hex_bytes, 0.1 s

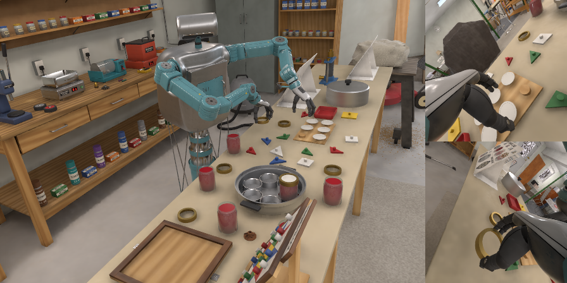R 218 737 1747, 0 100 0, 86 0 51, 65, tips 15 5 124, 24 86 125, 6 86 125. L 426 698 1704, -1 100 0, -73 -1 68, 81, tips 15 1 124, 24 -95 125, 6 -95 126. Base. Camera 818, -4 44 90, 100 8 0

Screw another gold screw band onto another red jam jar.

7FF7FF7EE8008008007988008008008008008008008008007127678207FE80B64E28A800800800800800800800800800800800800
